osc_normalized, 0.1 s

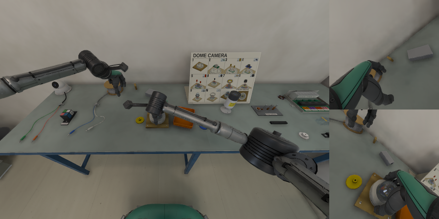R 561 41 739, 2 0 -100, 100 -1 2, 77, tips 15 2 124, 21 93 126, 4 94 125, -13 89 122, -28 90 109. L 688 238 810, 0 0 -100, -100 1 0, 67, tips 15 -6 125, 24 -88 126, 6 -88 125, -10 -40 66, -21 -39 60. Base. Head 0 32. Camera 203 0 1176, 68 0 -74, 0 -100 0

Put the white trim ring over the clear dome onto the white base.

[0.000, 0.000, 0.006, 0.000, 0.000, 0.000, -0.29, 0.000, -0.031, 0.000, -0.001, 0.017, -0.003, -0.006, 0.006, 0.000, 0.000, 0.000, 0.000, 0.000, 0.000, 0.000, 0.000, 0.000, 0.000, 0.000, 0.000, 0.000, -0.41, 0.000, 0.000, 0.000, 0.000, 0.000, 0.000, 0.000, 0.000, 0.000, 0.000, 0.000, 0.000, 0.000, 0.000, 0.000, 0.000, 0.000, 0.000, 0.000, 0.000]
